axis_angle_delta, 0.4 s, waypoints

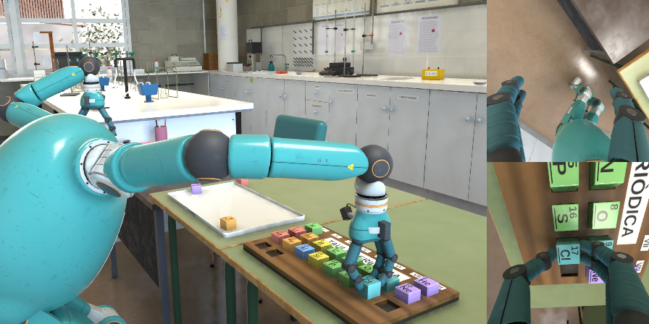R 439 -675 810, 1 1 -100, 100 -5 1, 29, tips 0 -23 145, 12 24 146, -12 24 146. L 221 462 979, -1 1 -100, 69 -72 -1, 126, tips 0 75 145, 12 -74 147, -12 -74 147. Base. Camera -203 -1269 1251, 51 83 -23, 85 -53 -2

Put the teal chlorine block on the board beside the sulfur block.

right position: 0.0 0.0 -0.3; gripper: 2.8; thumb: 0.0 0.1 0.0; index: 0.0 -0.1 0.0; middle: 0.0 -0.1 0.0
left position: 0.0 0.0 0.0
